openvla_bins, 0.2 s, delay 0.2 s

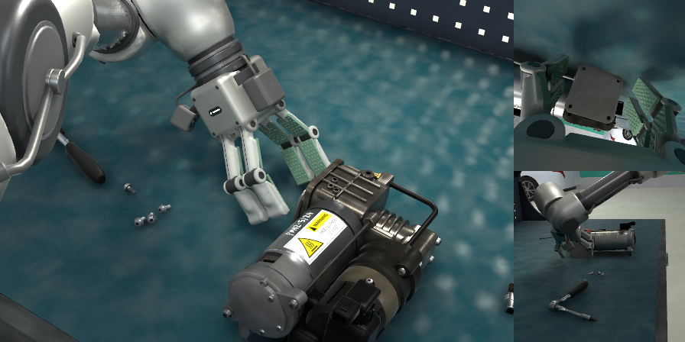R 36 20 860, 49 86 15, 55 -44 71, 85. Camera 576, 3 -80 -61

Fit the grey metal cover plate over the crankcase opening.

133 109 110 140 151 147 193
